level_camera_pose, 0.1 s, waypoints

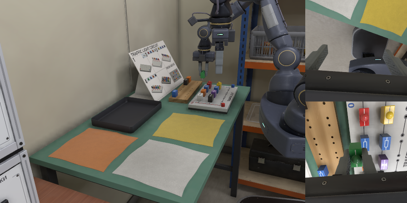R 259 420 1455, -1 100 0, 92 1 -40, 21. L 206 228 878, 0 100 0, 20 0 98, 110. Base. Camera 550, -2 37 93, 100 4 0
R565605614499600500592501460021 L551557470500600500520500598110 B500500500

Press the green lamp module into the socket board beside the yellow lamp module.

R580605614500600500592500461000
